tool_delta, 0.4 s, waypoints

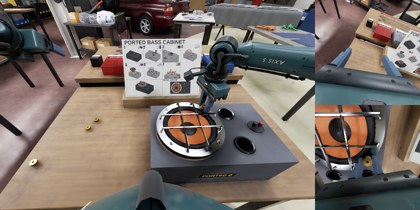R 180 334 358, 0 100 1, -26 -1 97, 26. L -373 163 429, -16 58 80, 98 -1 20, 90. Base. Head -2 43. Camera 534, 0 68 74, 100 0 0

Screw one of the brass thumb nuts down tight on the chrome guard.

R500500500500500601494 L500500500 B500500500
